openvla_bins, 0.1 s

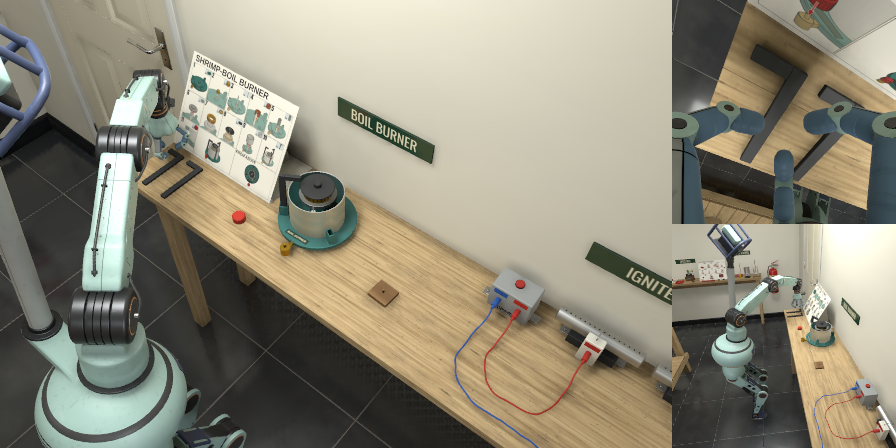R -504 -221 1847, 0 64 77, 77 49 -41, 37, tips 0 -27 133, 23 13 132, -23 13 132. Base. Camera 1330, 0 -64 -76

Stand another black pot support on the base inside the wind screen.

126 132 128 128 128 128 58 128 131 128 125 127 128 131 127 128 128 128 128
